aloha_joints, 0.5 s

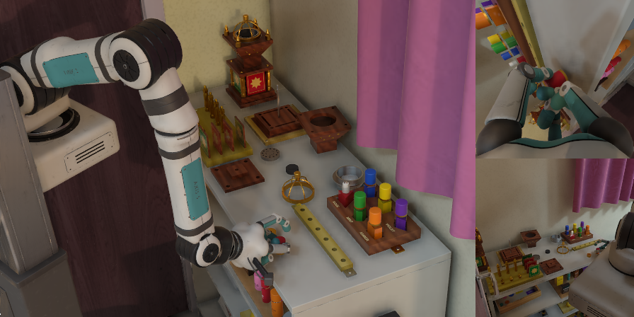R joints 82 62 115 -80 -57 -104, 328 -401 28, 85 -6 -53, -10 96 -26, 21, tips 0 -18 146, -22 7 87, -9 -14 111, -12 18 146, -39 -13 146. Torso joints 766. Base. Camera -594 -1286 1115, 57 61 -55, 69 -72 -8
[1.428, 1.084, 2.006, -1.394, -1.001, -1.824, 0.14, 0.000, -0.018, 0.146, -0.022, 0.007, 0.087, -0.009, -0.014, 0.111, -0.012, 0.018, 0.146, -0.039, -0.013, 0.146, 0.766, 0.000, 0.000, 0.000]

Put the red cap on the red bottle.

[1.365, 0.993, 2.031, -1.397, -1.006, -1.746, 0.11, 0.000, -0.014, 0.144, -0.020, 0.007, 0.093, -0.012, -0.016, 0.105, -0.010, 0.013, 0.145, -0.039, -0.013, 0.146, 0.766, 0.000, 0.000, 0.000]
